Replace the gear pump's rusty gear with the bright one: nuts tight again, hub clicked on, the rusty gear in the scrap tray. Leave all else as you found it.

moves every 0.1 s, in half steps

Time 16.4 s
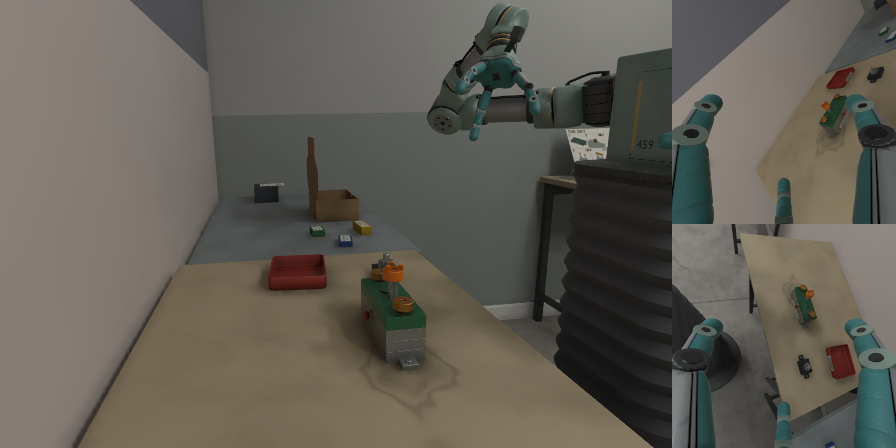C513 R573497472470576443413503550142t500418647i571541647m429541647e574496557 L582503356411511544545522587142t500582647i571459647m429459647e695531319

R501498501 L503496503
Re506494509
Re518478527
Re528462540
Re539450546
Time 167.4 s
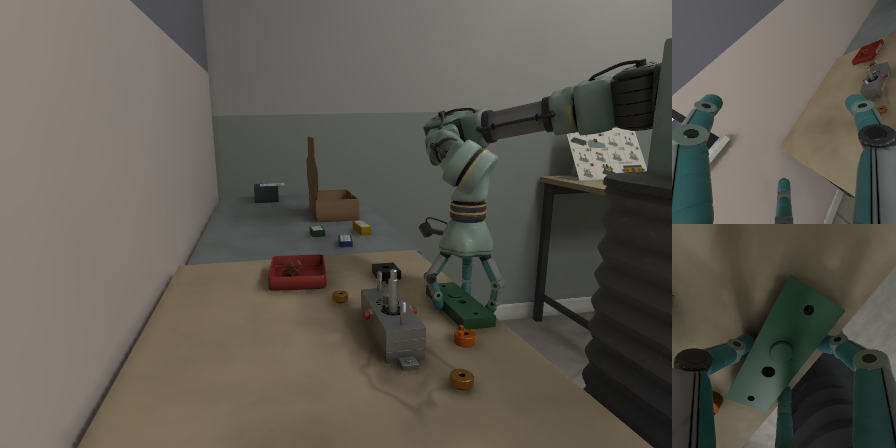C513 R555580437500600500598500519075t500454646i538524646m461524646e562509505 L568503303411511544545521587142t500582647i571459647m429459647e680531266

Rt500514498i485489497m513490498
Rt500519497i488487497m511489498
R500490500t500519496i492487497m508489498
R500474500t500518497i493486498m507488498
R500450500
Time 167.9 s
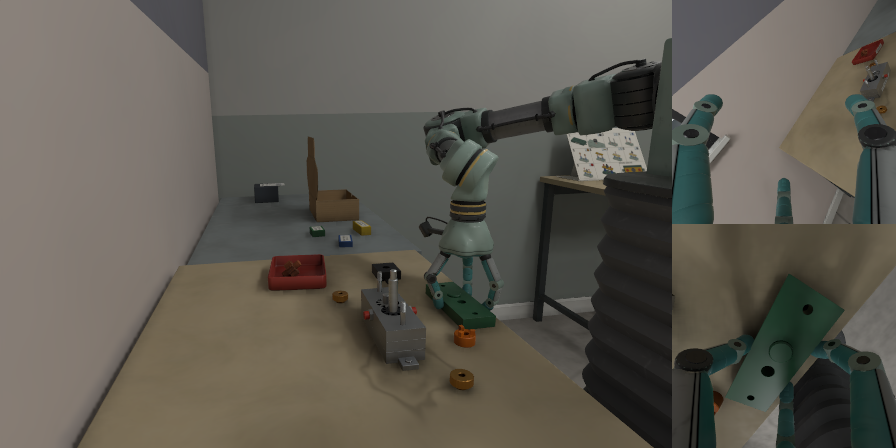C513 R555579437500600500598500519067t500454647i531523646m467523646e562509505 L568503303411511544545521587142t500582647i571459647m429459647e680531266

R501424501i493485497m506487498
R499406499
R493400493i494485496m505487497
R473406479
R449416460i495485497m504487497
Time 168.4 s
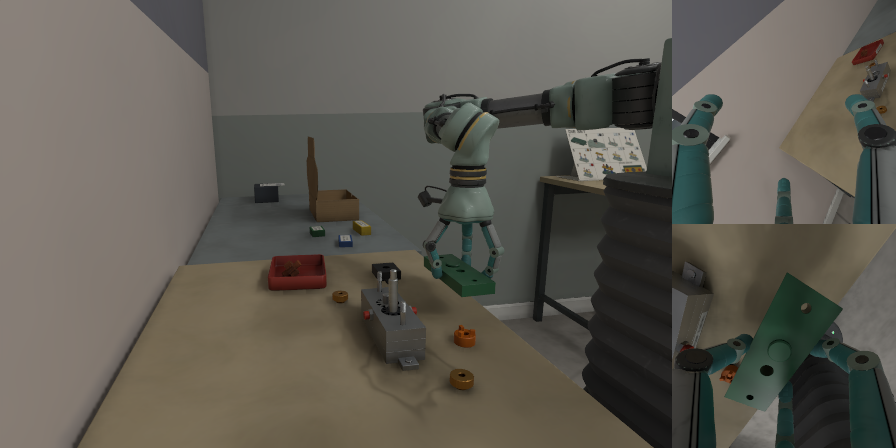C513 R553563435500600500598500519067t500453647i532521646m467522646e560500505 L568502304411511544545521587142t500582647i571459647m429459647e680531266

R423426441
R406434430500502500500t500519496i496485497m503487498
R397440421
R396442420
R404448426i496486497m502487498
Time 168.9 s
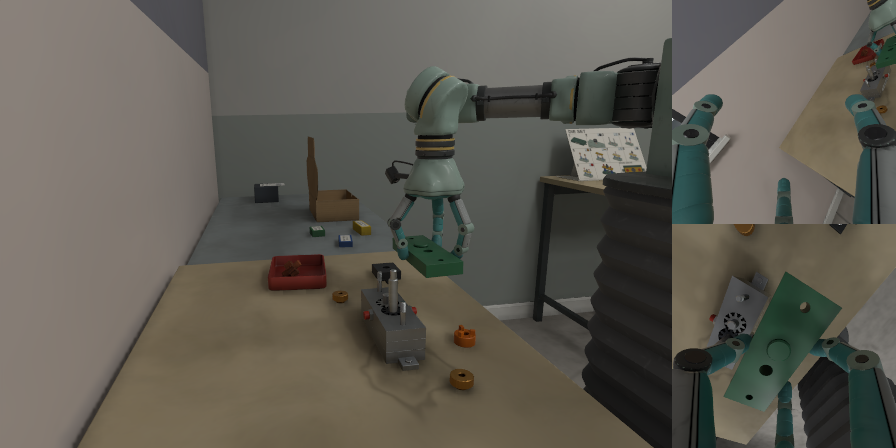C513 R535551422501600500598499518068t500452647i532520646m466521646e551492490 L567503303411511543545521587142t500582647i571459647m429459647e680531266

R417456436
R437474453
R461496471
R479510487
hold
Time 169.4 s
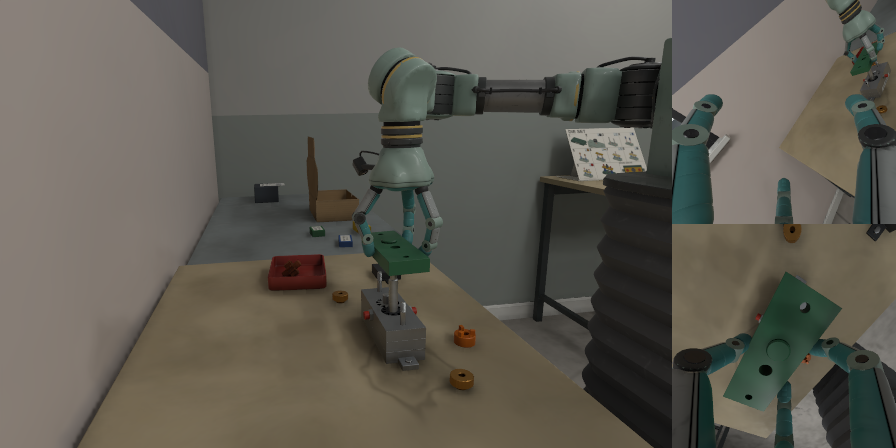C513 R522547412501600500598499518068t500452647i532520646m466520646e546489478 L568503303411511544545521587142t500582647i571459647m429459647e680531266

R499504501
R501498501
hold
hold
R503502503499502501500
R503508503
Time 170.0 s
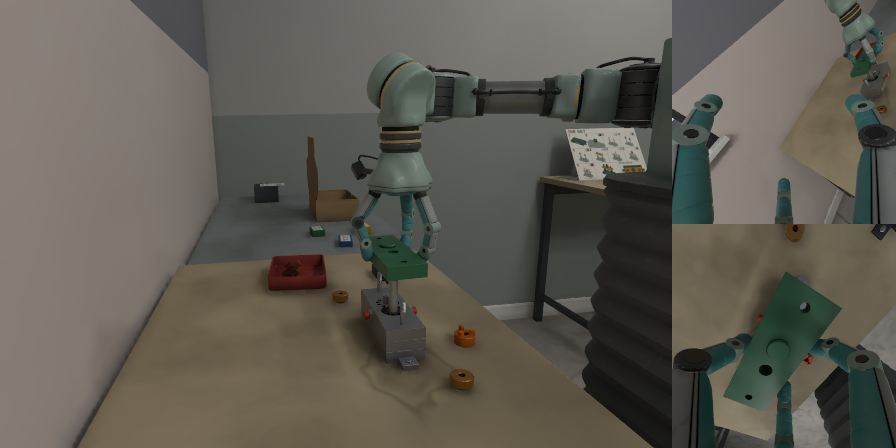C513 R522548412500600500598500518068t500452647i532520646m466520646e546490478 L568503303411511544545521587142t500582647i571459647m429459647e680531266

R503514503
R503518503
R503520503
R503522503
R503520503
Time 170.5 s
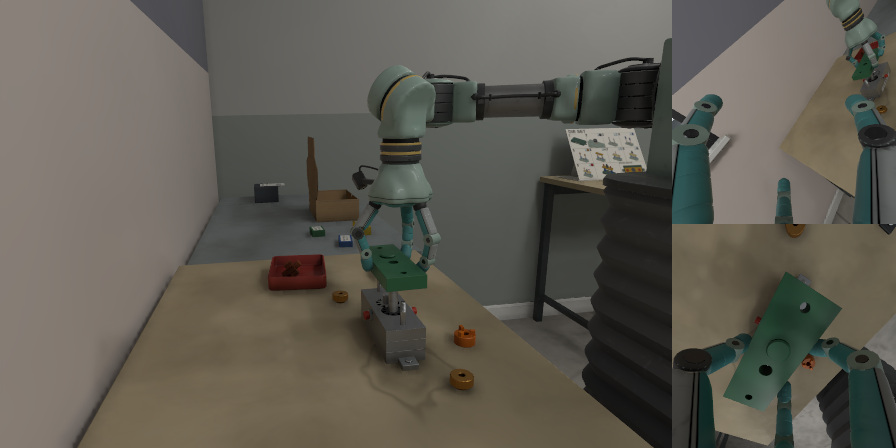C513 R522553412500600500599500517068t500452647i532520646m466520646e546493478 L568503303411511544545521587142t500582647i571459647m429459647e680531266

R503520503
R503520503
R503522503
R501520501500500500500
R501518501
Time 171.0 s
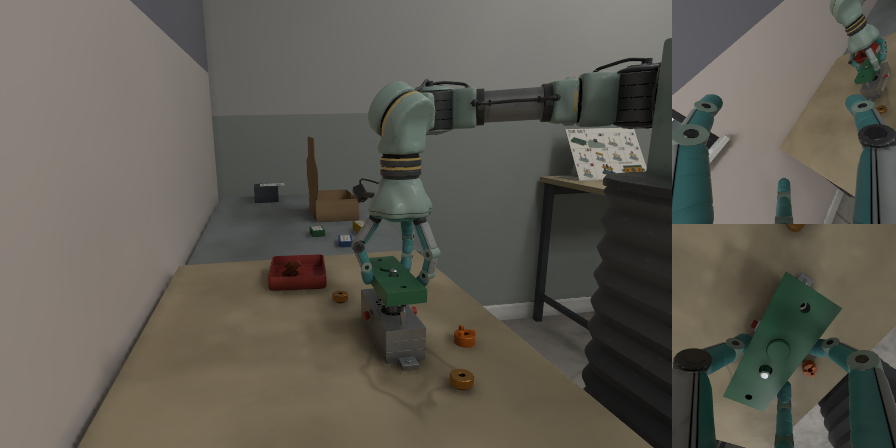C513 R522558412500600500599500517068t500452647i532520646m466520646e546496478 L568503303411511544545521587142t500582647i571459647m429459647e680531266

R501510501
hold
hold
hold
hold
R503504503
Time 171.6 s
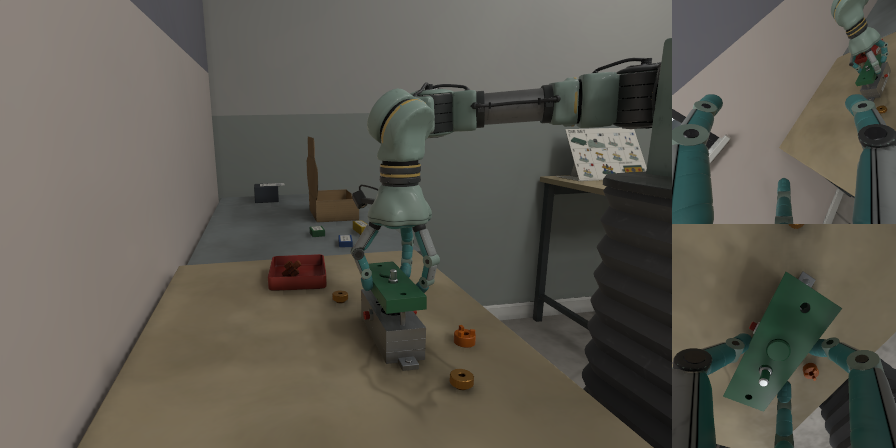C513 R522560412500600500599500517068t500452647i532520646m466520646e546497478 L568503303411511544545521587142t500582647i571459647m429459647e680531266

R503514503
R503522503
R501526501
R501524501
R501524501
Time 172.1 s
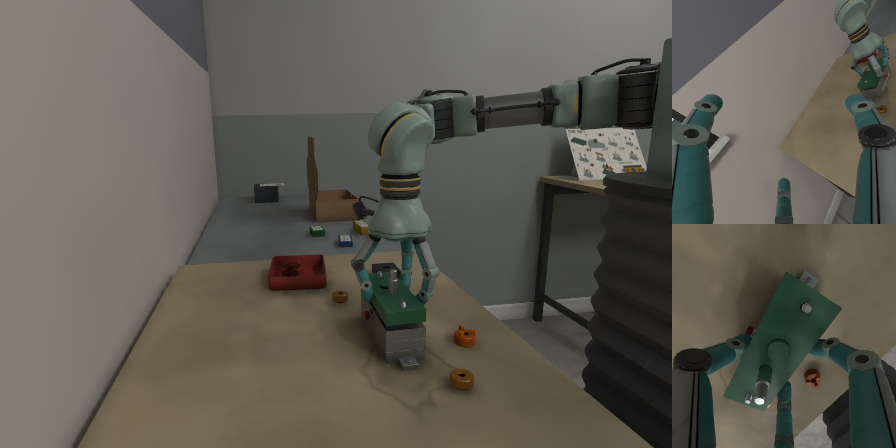C513 R522566412500600500599500517068t500452647i532520646m466520646e546500478 L568503303411511544545521587142t500582647i571459647m429459647e680531266

R503516500
Rm501488499
R503500503500500503500
hold
hold
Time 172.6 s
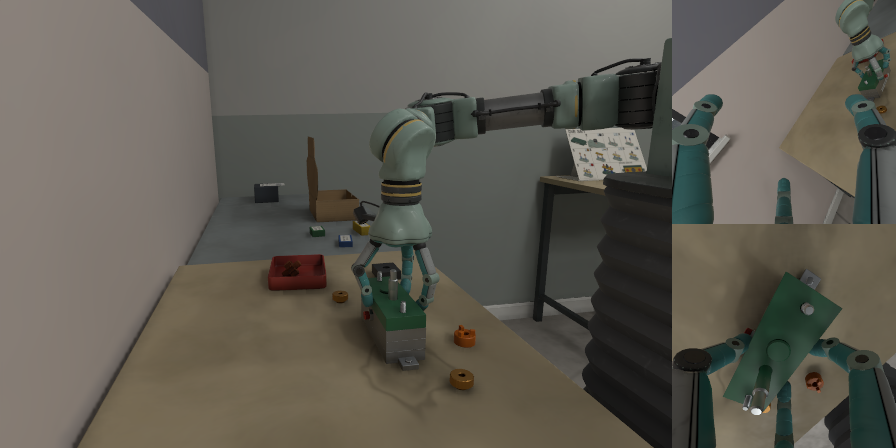C513 R522567412499600500599501517068t500452647i532520646m466520646e547501478 L568503303411511544545521587142t500582647i571459647m429459647e680531266

R501498501
R501502501501500499500t500510498i497495499m501495499
R501500501t500499500i500500501m500500501
Rt500499500i501501500m498501500
Rt500498500i503501500m497501500
Rt500497500i504501500m496501500
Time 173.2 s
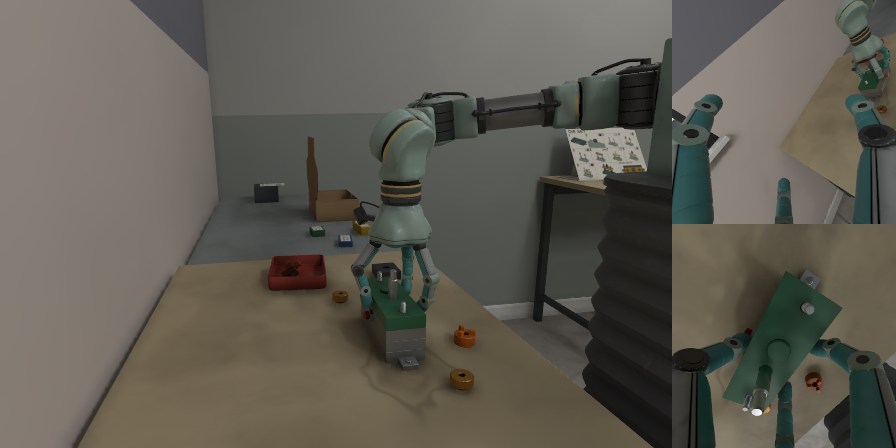C513 R522567412500600501599500517072t500449647i533522646m465522647e546501477 L568503303411511544545521587142t500582647i571459647m429459647e680531266

Rt500492500i512505500m489505500
Rt500485500i523511500m480510500
Rt500489500i518509500m484508500
Rt500497500i510505500m491505500
Ri502501500
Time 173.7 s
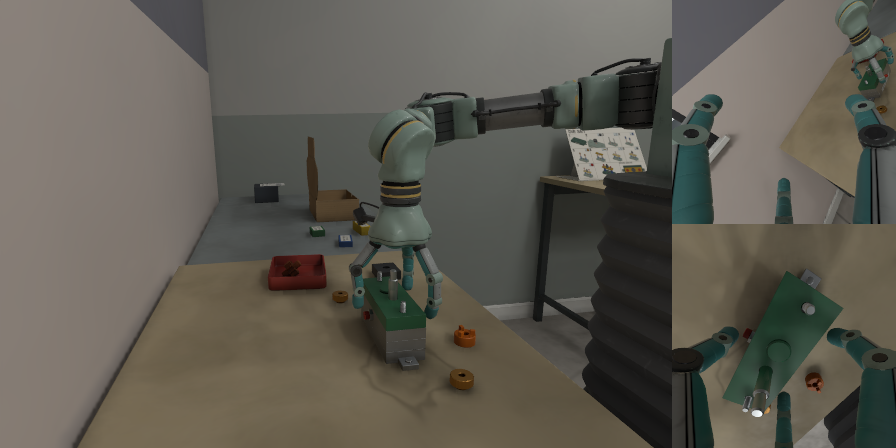C513 R522567412500600501599500517109t500437647i554531647m446531647e546501477 L568503303411511544545521587142t500582647i571459647m429459647e680531266

hold
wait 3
R503488503
R503472503
R503446503
R501420501
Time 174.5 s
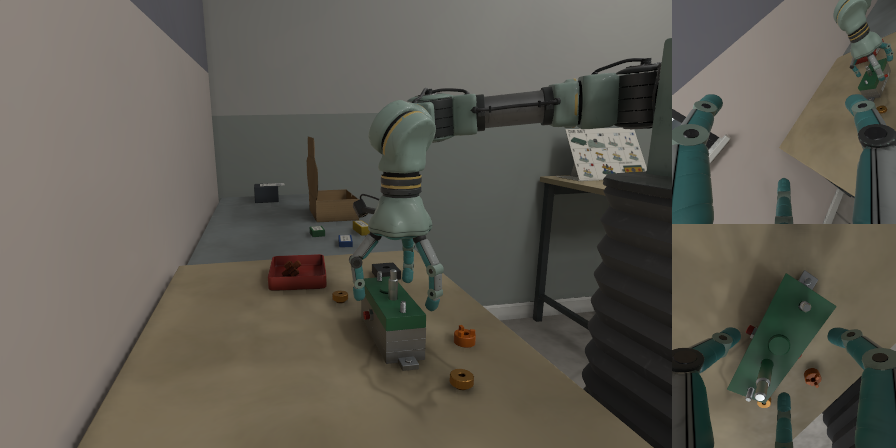C513 R522563412500600501599500517109t500438647i554531647m446531647e546499478 L568503303411511544545521587142t500582647i571459647m429459647e680531266

R501410501
R501416501
R503438503
R503464503
hold
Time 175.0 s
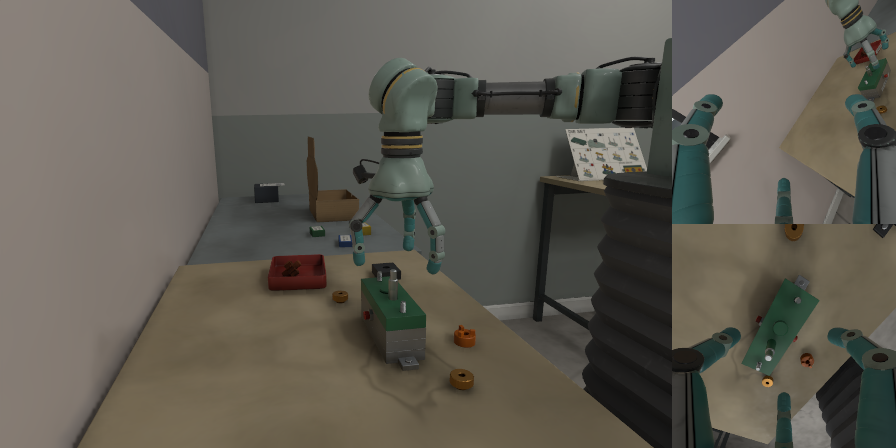C513 R522550412500600501599500517109t500438647i554531647m446531647e546490478 L568503303411511544545521587142t500582647i571459647m429459647e680531266

hold
hold
hold
R503486500500498500500t500509500i493496500m506496500
R506476494500492500500t500513500i490494500m509495500
R511482477500478500500i490494500m509495500
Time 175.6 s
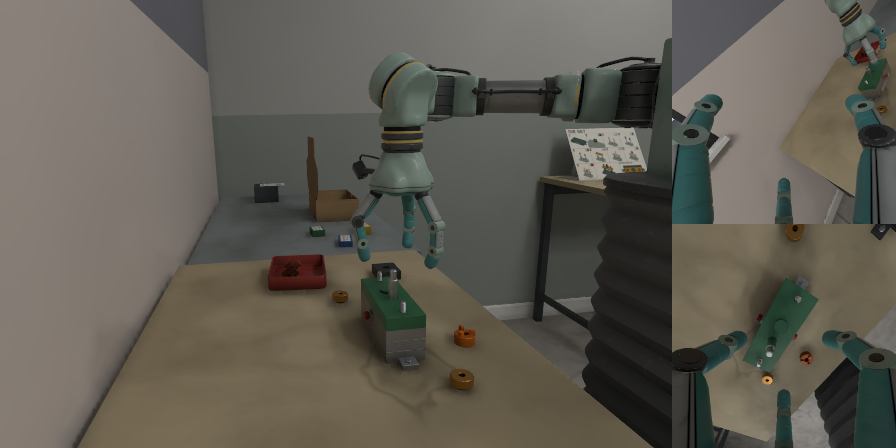C513 R522548411500600501598500519092t500448647i547527647m452528647e546489478 L568503303411511544545521587142t500582647i571459647m429459647e680531266

R520498461500462500500i490494500m509495500
R530522434500440500500t500502500i490494500m510494500
R539538414499424499500t500503500i490494500m510494500
R546552399499408499500t500508500i490494500m510494500
R550558391499402499500t500512500i490494500m511494500
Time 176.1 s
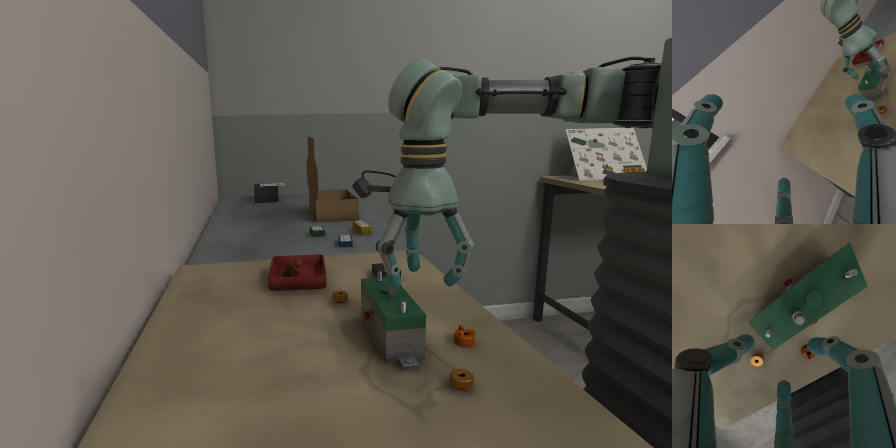C513 R529554396500600501579499561064t500456647i532519647m466520647e543490467 L568503303411511544545521587142t500582647i571459647m429459647e680531266

R552558390497400500500t500512500i490494500m511494500
R550556397497406500500t500513500i495497500m505497500
R540550415499422501500t500508500i496497500m505497500
R532548438499442501500t500506500
R519546462499464501500t500503499i496498499m505497499
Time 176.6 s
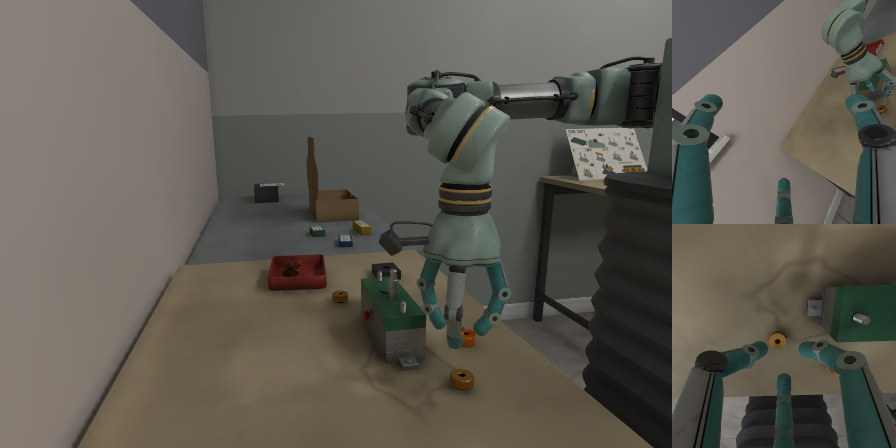C513 R537565378500600501534499594041t500471647i524513647m476514647e542494448 L568503303411511544545521587142t500582647i571459647m429459647e680531266

R511542483t500507497i491495496m510494496
R504530496t500502500i500501500m501500500
Ri502502501m498501501
Rt500498501
Ri502501501
hold
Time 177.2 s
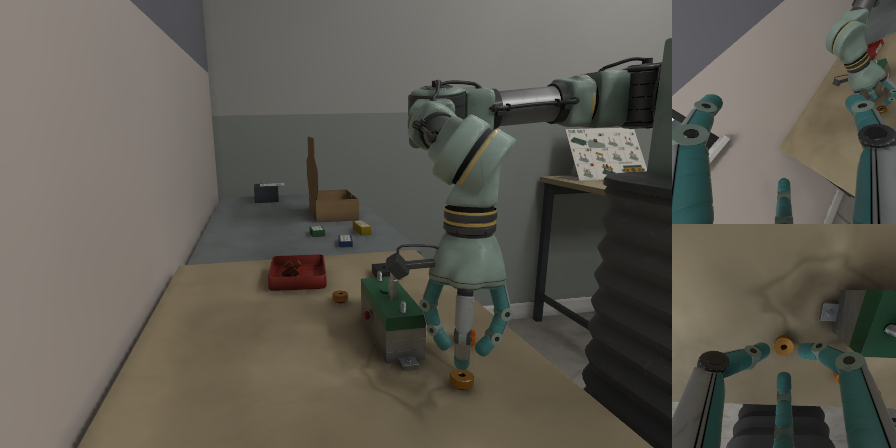C513 R538570376500600500530500595037t500473646i523514647m477513647e542498446 L568503303411511544545521587142t500582647i571459647m429459647e680531266

hold
R503510503
R503522503
R503536503
R504542501
R503540500
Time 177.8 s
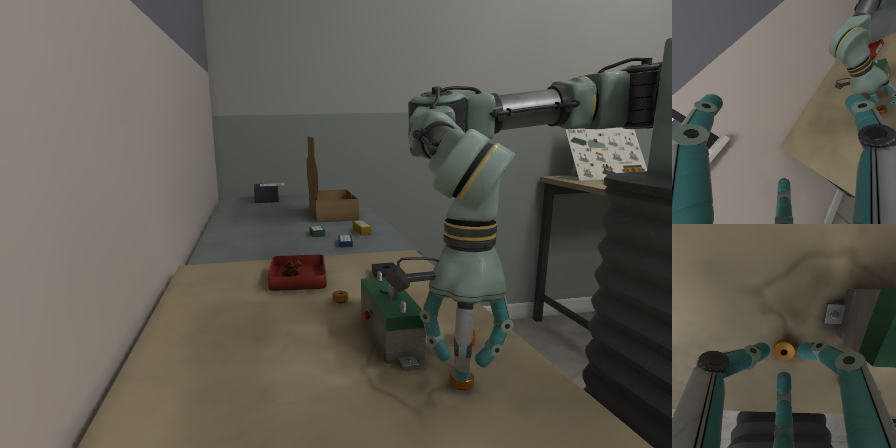C513 R538575376500600500530500596037t500473646i523514647m477513647e543501445 L568503303411511544545521587142t500582647i571459647m429459647e680531266

R501536501
R501524501
hold
R503502503
hold
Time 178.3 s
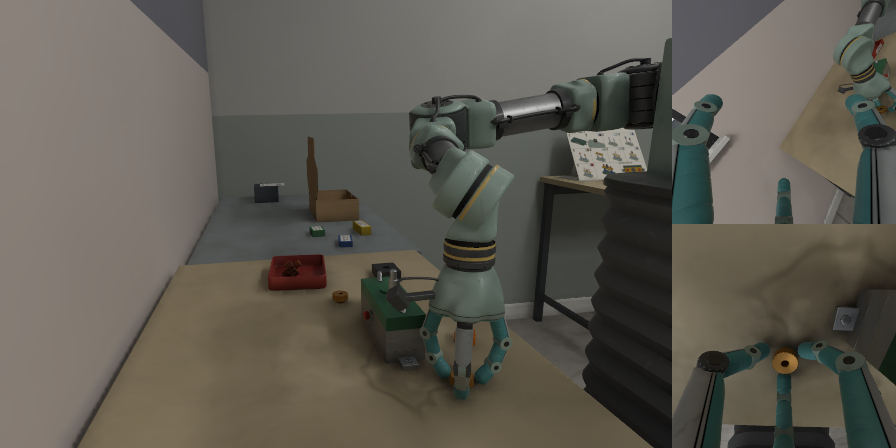C513 R538580376500600500530500595037t500473646i523514647m477513647e543504445 L568503303411511544545521587142t500582647i571459647m429459647e680531266

hold
hold
Rt500504500i496498500m504498500
Ri496497500m505497500
Rt500504500i495497500
Rt500504500i495497500m505497500
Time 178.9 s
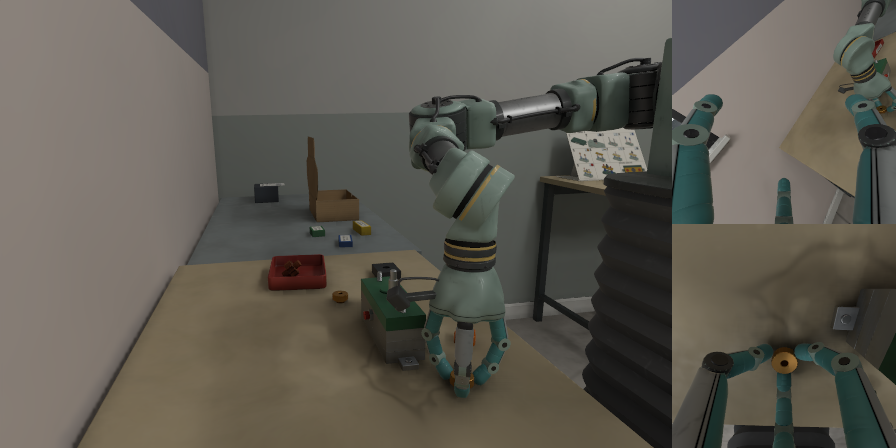C513 R538580376500600500530500595028t500477646i519511647m482511647e543505445 L568503303411511544545521587142t500582647i571459647m429459647e680531266

Rt500504500i495497500m505497500
Rt500504500i500500499m501500499
Rt500505498i491495496m509495496
Rt500511494i483490490m517490490
Rt500516491i476486486m523487486
Ri478488487
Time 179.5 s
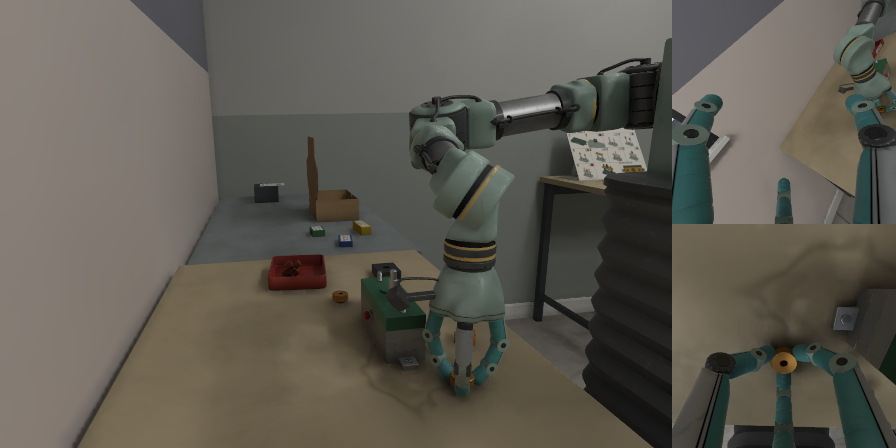C513 R538580376500600500530500595023t500480646i518510646m484509646e543505445 L568503303411511544545521587142t500582647i571459647m429459647e680531266

R501494501
R501480501t500515493
R500464503500496500500
R496442510500488500500
R489426520500474500500
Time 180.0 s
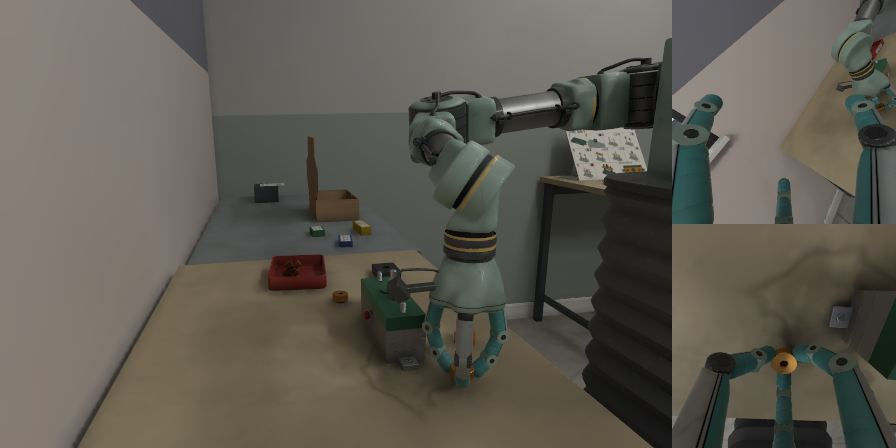C513 R538576376500600500528500596023t500480646i517510646m484509646e543502445 L568503303411511544545521587142t500582647i571459647m429459647e680531266

R476424535500450500500
R463428548500428500500
R454438556500410500500
R450442560500402500500
R450444563500400500500
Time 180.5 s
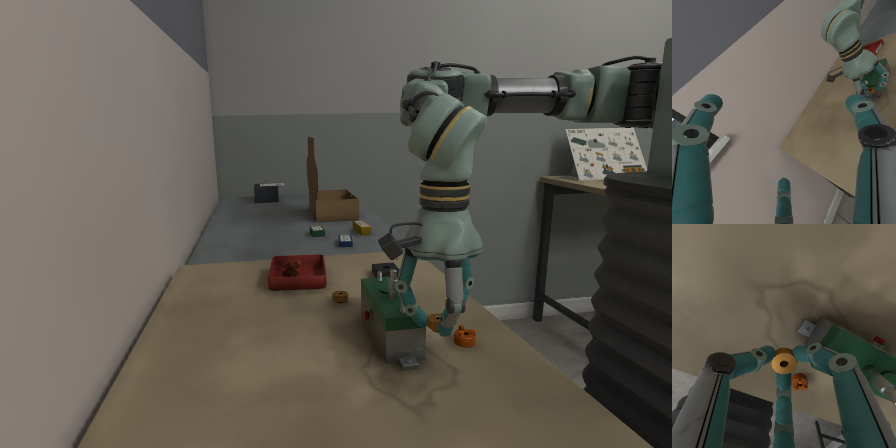C513 R531563385500600500481500598023t500480646i517510646m484509646e542489453 L568503303411511544545521587142t500582647i571459647m429459647e680531266

R451446562500402500500e505456545
R457454553500414500500
R466466545500430500500
R479486530500454500500
R490504518500472500500
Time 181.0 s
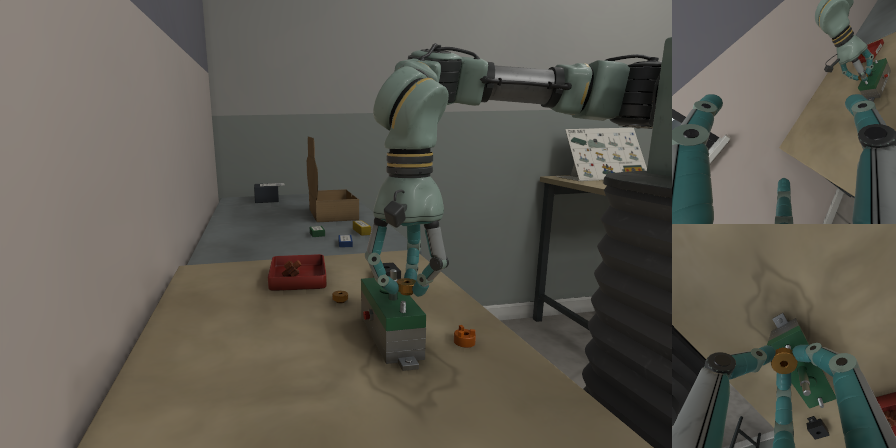C513 R522555394500600500432500573023t500480646i517510646m484509646e543481461 L568503303411511544545521587142t500582647i571459647m429459647e680531266

R497510508
hold
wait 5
R501498504
hold
hold
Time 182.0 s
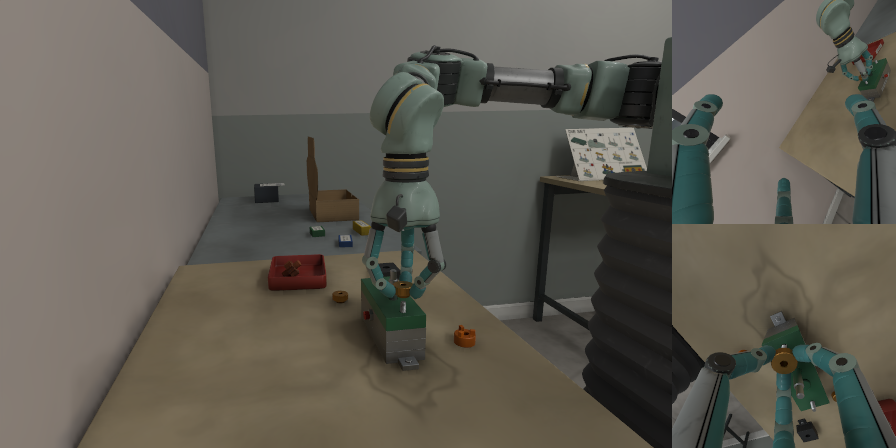C513 R521556395500600500428500570023t500480646i517510646m484509646e543482461 L568503303411511544545521587142t500582647i571459647m429459647e680531266

R503504503
R503510503
R503516503
R503518503
R503518503
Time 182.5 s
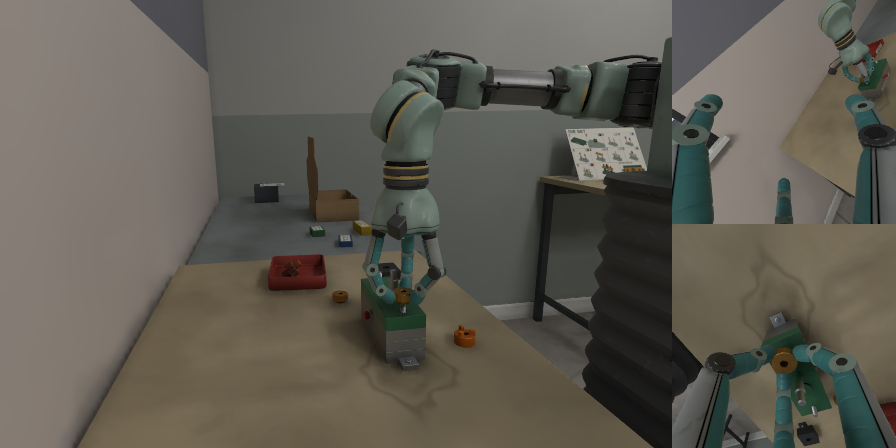C513 R522559396500600500428500570023t500480646i517510646m484509646e543484461 L568503303411511544545521587142t500582647i571459647m429459647e680531266

R503516503
R501510501
hold
hold
hold
R503498503500530500500
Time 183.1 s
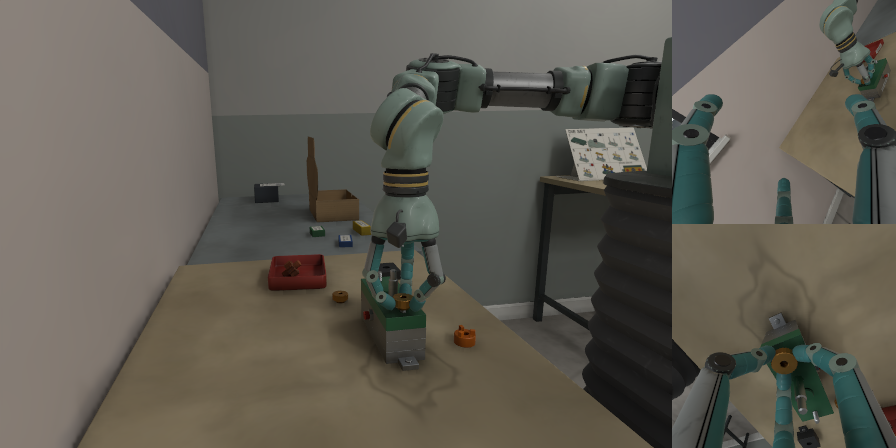C513 R522561396500600500428500570023t500480646i517510646m484509646e543485461 L568503303411511544545521587142t500582647i571459647m429459647e680531266

R503498503500562500500
R503498503500596500500
R501498501500618500500
R501498501500630500500
R501498501500634500500
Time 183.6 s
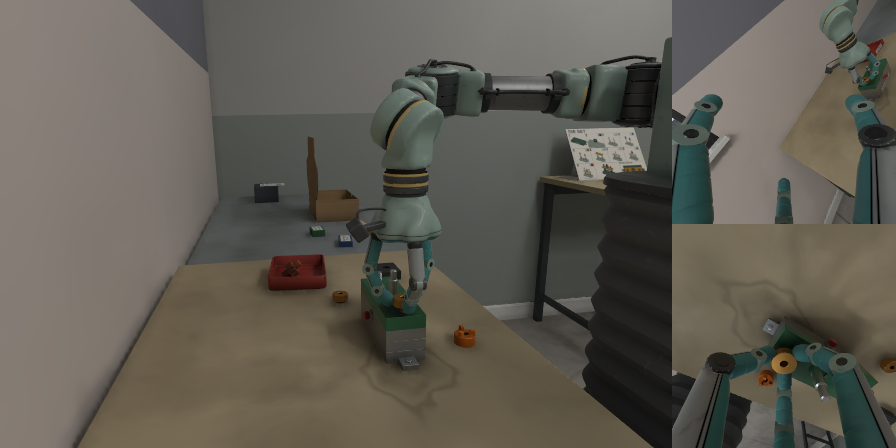C513 R522561396500600500490500599023t500480646i518510646m484510646e543488461 L568503303411511544545521587142t500582647i571459647m429459647e680531266

R501498501500620500500
R501498501500600500500
R503498503500566500500
hold
Ri477489488
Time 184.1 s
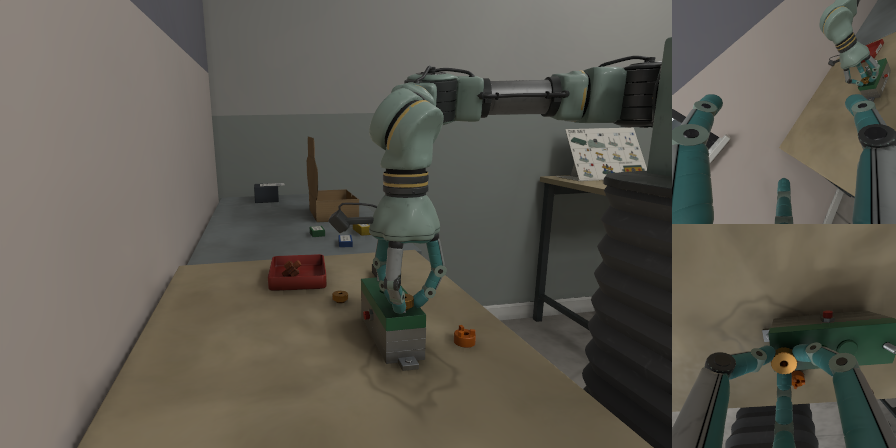C513 R522561395500600500543500590023t500480646i518510646m484510646e543491462 L568503303411511544545521587142t500582647i571459647m429459647e680531266

R503498503500504500500
hold
hold
hold
R501500501500498500500t500508497i488494495m511493495
R500498503500496500500t500501500i499500500m501500500
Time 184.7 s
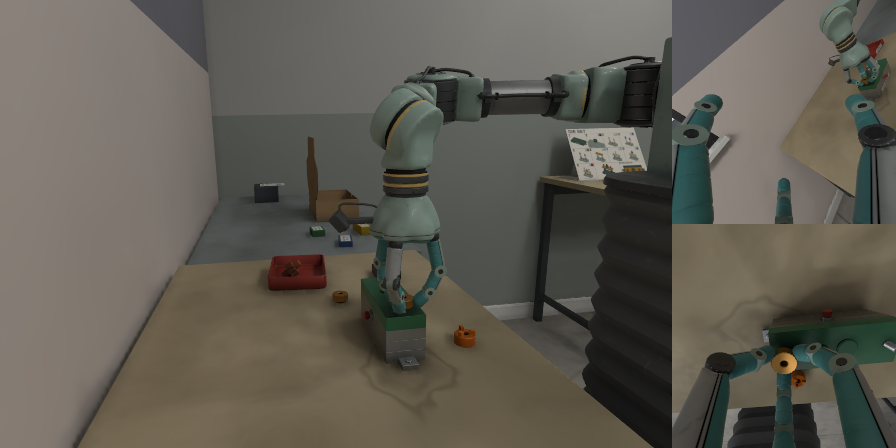C513 R522561395500600500544500590024t500480646i518510647m483510647e543491462 L568503303411511544545521587142t500582647i571459647m429459647e680531266

R500498503501484501500t500499500i501501500m499501500
R501500501504466504500t500497500i502501500m498501500
R504500501508428511500t500496499i503501499m497502499
R504498501511390517500t500495500i505502500m495503500
R506496503511362523500t500497500i504502500
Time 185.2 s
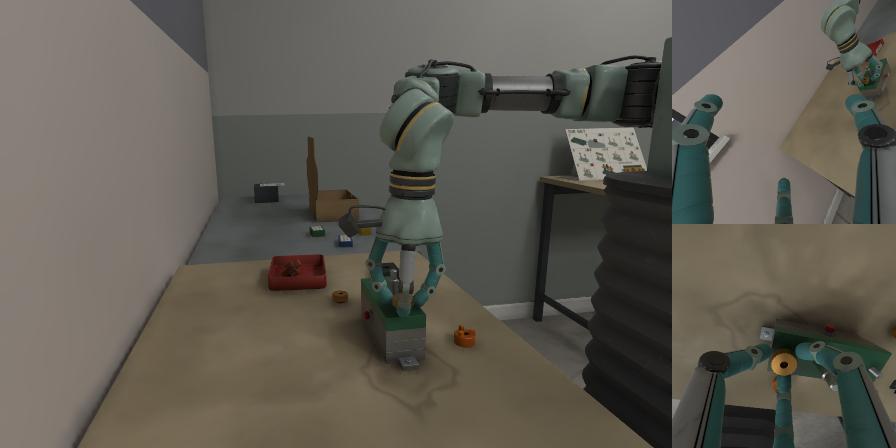C513 R521562395493600504504497600035t500474646i522512647m479512647e543488460 L568503303411511544545521587142t500582647i571459647m429459647e680531266

R506494503508350526500i502502500m497502500
R506494506504352527500t500499501
R507496507500366525500
R504496507498406518500
R504498504499448510500
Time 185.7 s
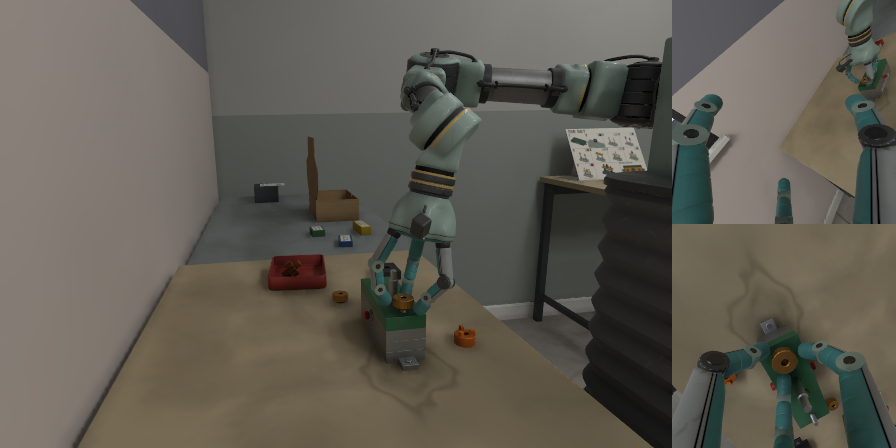C513 R522561396478597492426488566038t500473647i523514647m477514646e544482467 L568503304411511544545521587142t500582647i571459647m429459647e680531266

hold
hold
hold
hold
Rt500506500i496497500m504498500
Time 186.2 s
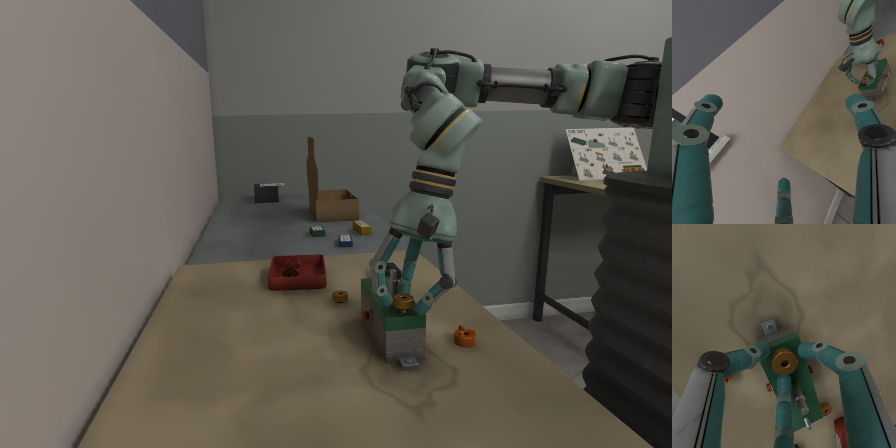C513 R522561395477597491423488562038t500473647i523514647m477514646e544482467 L568503303411511544545521587142t500582647i571459647m429459647e680531266

R501496504500502500500
Rt500506500i496497500m504498500
R501498501500504500500t500506500i496498500m504497500
R501498501t500501500i499500500m504497500
R501498501500504500500t500502499i498499500m500499500
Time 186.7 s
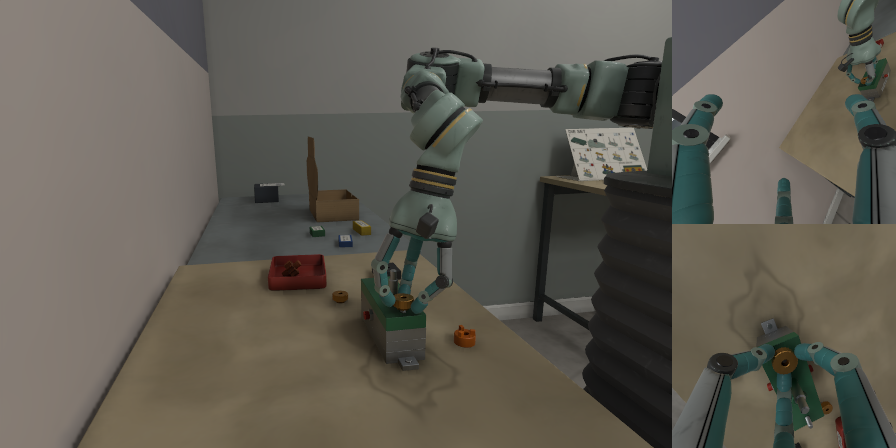C513 R522561396477597492424488563028t500479648i520511647m481511647e544482467 L568503303411511544545521587142t500582647i571459647m429459647e680531266

R500498503500506500500t500509496i490494496m508495496
R501498501500510500500t500515493i483490491m516491491
R501498501500522500500t500517492i480489489m519489489
R501498501500538500500m518489490
R501496501500576500500
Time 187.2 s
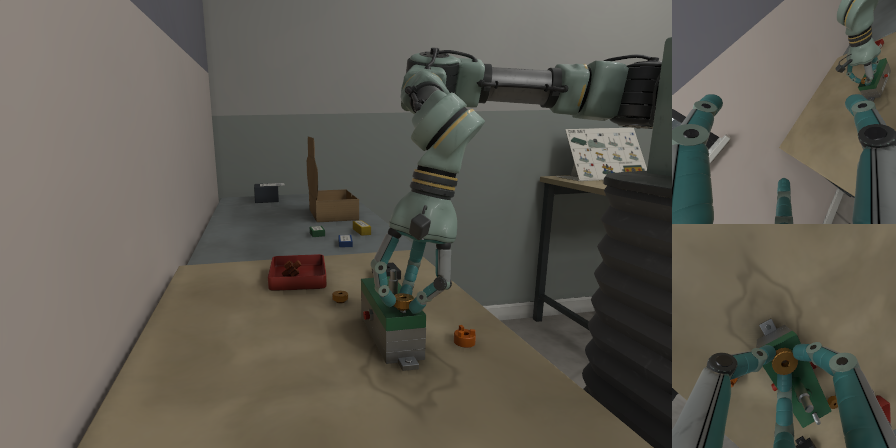C513 R522561395477597495433488573025t500480646i518510646m482511646e544482466 L568503303411511544545521587142t500582647i571459647m429459647e680531266

R501496499500612500500e492518449
R501498499499640501500i480490489m518488490
R500498497499652501500t500518492i479490488m519488489
R499498499500654503500i479489488
R499498499501656501500m520487488
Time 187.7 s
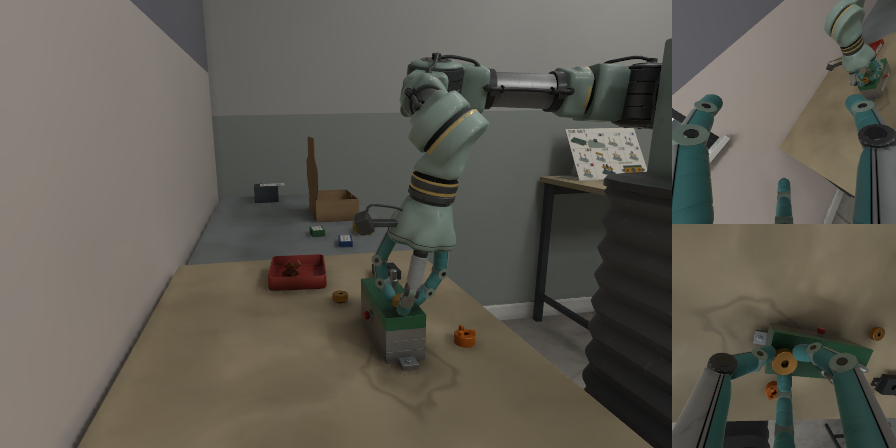C513 R521561395482597516521488597024t500481647i518510646m482511646e542486455 L568503303411511544545521587142t500582647i571459647m429459647e680531266

R499496501501656501500
R499496501500656500500
R499498501500656500500
R497498503500656500500
R499498504501656501500
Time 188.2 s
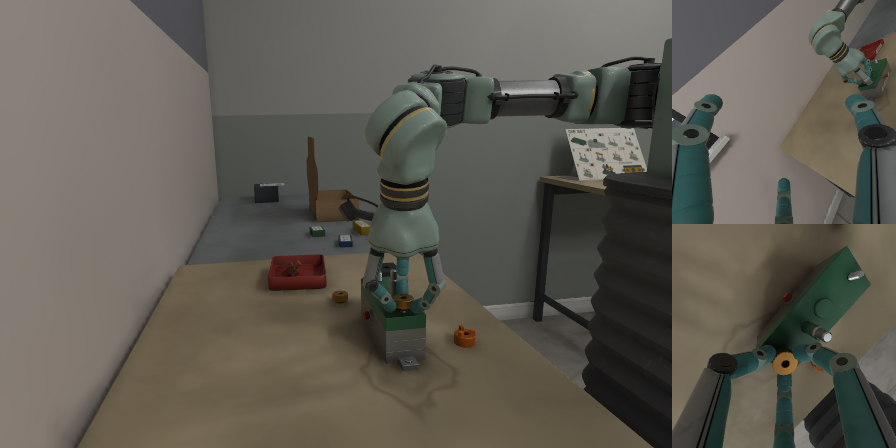C513 R521561395506597523596488527024t500481647i518510646m482511646e542492448 L568503303411511544545521587142t500582647i571459647m429459647e680531266

R499496504501656501500e501548504
R500498506501656499500
R500498506501654499500
R501498507500646500500
R501496507500632500500t500518491i478489487
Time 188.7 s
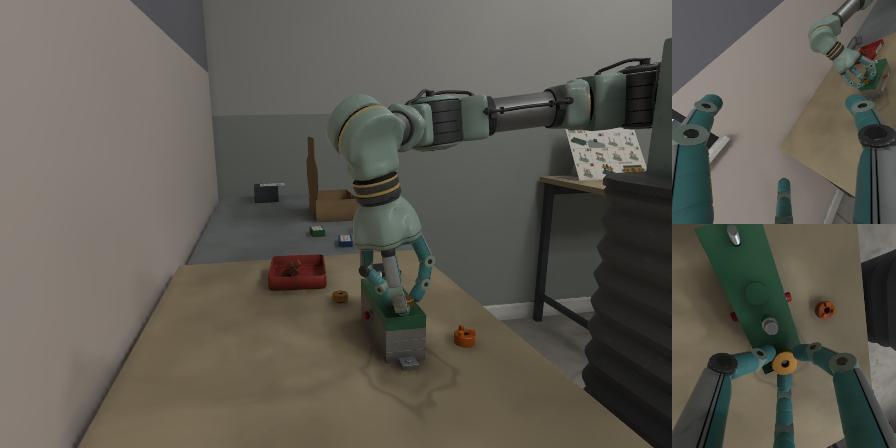C513 R521561395523597507571488430024t500480647i518510646m482511646e542502452 L568503303411511544545521587142t500582647i571459647m429459647e680531266

R503496506500592500500
R503496503500552500500
hold
hold
hold
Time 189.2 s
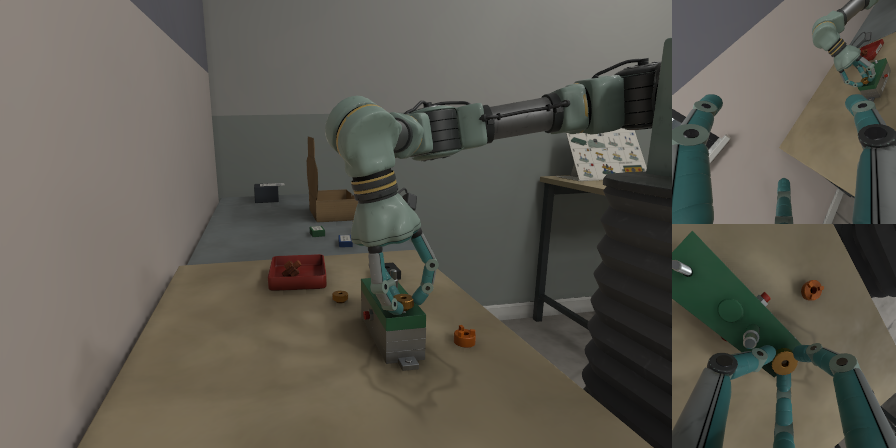C513 R521561396524597499545488412024t500481647i517511646m482510646e543506457 L568503303411511544545521587142t500582647i571459647m429459647e680531266

hold
R501496501500498500500t500509496i489494495m511493495
R501496501499494499500t500499500i500499500m501500500
R501496501499484499500t500499500i501500500m499501500
R501498501500466497500t500498500i502501500m498502500
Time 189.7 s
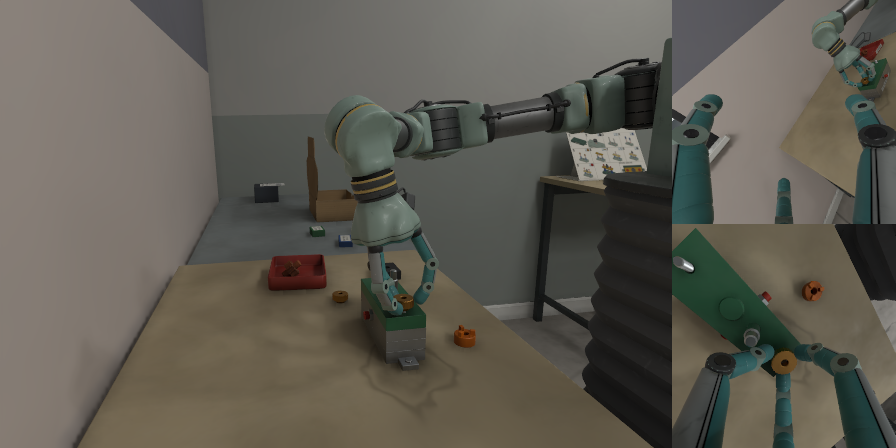C513 R521561395524597500549488414028t500478647i519512647m480510646e543506457 L568503303411511544545521587142t500582647i571459647m429459647e680531266

R501498499503430492500t500497500i503502500m497502500
R503498497504394484500t500495500i504502500m496503500
R501496496510366479500m498502500
R503494494514352477500m499501500
R504492496516346485500e506446401
